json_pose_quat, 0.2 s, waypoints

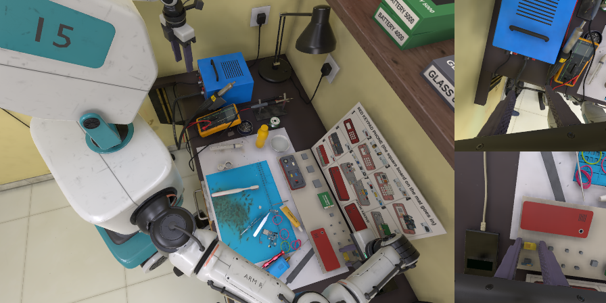R 426 -610 25, -3 1 -100, 43 90 0, 34. L 423 259 250, 0 0 -100, 0 -100 0, 60. Base. Camera 82 -364 898, 31 33 -89, 75 -66 2
{"right": {"position": [0.426, -0.610, 0.025], "rotation": [0.015, -0.220, -0.975, -0.002], "gripper": 0.034}, "left": {"position": [0.423, 0.259, 0.250], "rotation": [0.000, 1.000, -0.001, 0.001], "gripper": 0.060}, "base": [0.000, 0.000, 0.000]}

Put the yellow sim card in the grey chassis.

{"right": {"gripper": 0.021}}
